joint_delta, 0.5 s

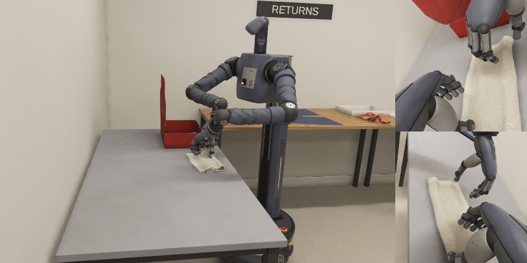R joints 63 1 -93 93 29 -72 68, 449 167 69, 0 0 -100, 86 51 0, 54, tips 15 12 125, 21 81 126, 4 82 126, -13 82 122, -27 84 109. L joints 45 49 -48 79 92 -66 -56, 559 273 68, 0 0 -100, -36 93 0, 54, tips 15 -12 124, 21 -82 125, 4 -81 125, -12 -82 122, -27 -84 109. Torso joints 732. Base. Camera 1369 1626 586, -48 -84 -25, -87 49 3

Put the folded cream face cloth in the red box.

R537495483430629667274499t500500500i500500500m500500500r501499500l500500501 L576394471357528370293501t500500500i500500500m500500500r500500500l500500500 T499 B500500500
